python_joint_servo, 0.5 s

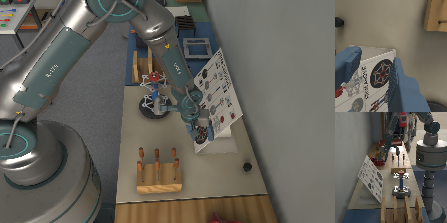R joints 4 41 118 -6 9 -52, 552 -44 181, 21 -3 -98, -78 60 -19, 48. Torso joints 375. Base. Camera 221 -485 944, 29 59 -75, 90 -43 1
arm.servo_j([0.076, 0.717, 2.057, -0.102, 0.152, -0.904])
arm.gripper.move(0.048)
torso.move(0.375)
base.move(0.000, 0.000, 0.000)

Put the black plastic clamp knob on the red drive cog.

arm.servo_j([0.196, 0.950, 1.615, -0.104, 0.473, -1.152])
